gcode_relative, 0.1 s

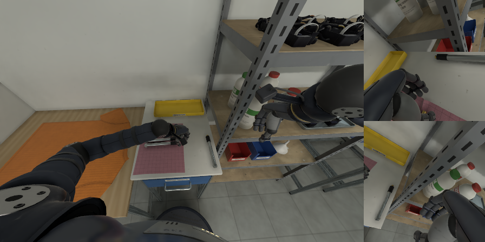R 396 -179 323, -14 0 -99, 99 1 -14, 31, tips 15 24 124, 21 70 125, 4 70 125, -12 71 122, -28 72 109. L 475 83 64, -4 -8 -100, -89 45 0, 38, tips 15 -21 124, 21 -74 125, 4 -73 125, -13 -74 122, -27 -76 109. Base. Camera 127 16 633, 65 13 -75, 20 -98 0

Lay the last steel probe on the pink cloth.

T1 G91 G1 X0.0 Y0.0 Z0.0 A0.0 B0.0 C0.0 S31.4
T2 G91 G1 X-0.1 Y-12.0 Z-0.1 A-0.6 B-0.9 C-4.0 S38.1
